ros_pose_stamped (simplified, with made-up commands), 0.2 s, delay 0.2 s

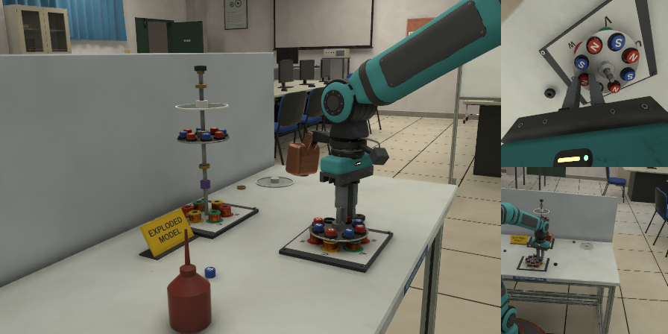R 466 -138 49, 0 0 -100, 26 97 0, 17. Camera 152 695 358, 53 -82 -23, -84 -54 -2
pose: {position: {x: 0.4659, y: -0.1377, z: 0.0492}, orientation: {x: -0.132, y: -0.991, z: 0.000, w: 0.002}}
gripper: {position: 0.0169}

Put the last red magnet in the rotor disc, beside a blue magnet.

pose: {position: {x: 0.4658, y: -0.1375, z: 0.0481}, orientation: {x: -0.132, y: -0.991, z: 0.000, w: 0.002}}
gripper: {position: 0.0319}
